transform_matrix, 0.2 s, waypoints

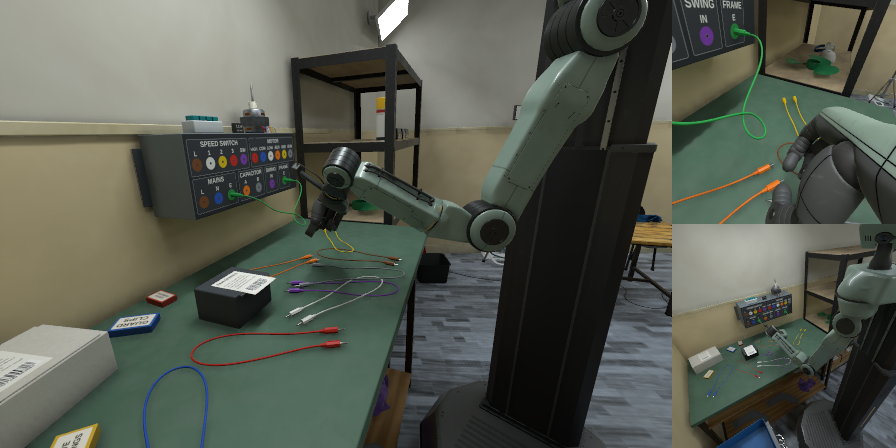R 329 -520 910, 22 -41 -88, -90 -44 -2, 8, tips 22 37 129, 24 75 131, 8 53 89, -14 49 79. Base. Camera 868 90 1173, -69 -67 -28, -69 73 -3
matrix: 0.378 -0.899 0.221 0.329 -0.799 -0.437 -0.413 -0.520 0.468 -0.020 -0.883 0.910; gripper: 0.008; thumb: 0.022 0.037 0.129; index: 0.024 0.075 0.131; middle: 0.008 0.053 0.089; ring: -0.014 0.049 0.079
base: 0.000 0.000 0.000

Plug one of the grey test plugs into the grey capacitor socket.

matrix: 0.443 -0.868 0.222 0.289 -0.779 -0.496 -0.383 -0.489 0.443 -0.003 -0.897 0.849; thumb: 0.021 0.036 0.129; ring: -0.014 0.049 0.078
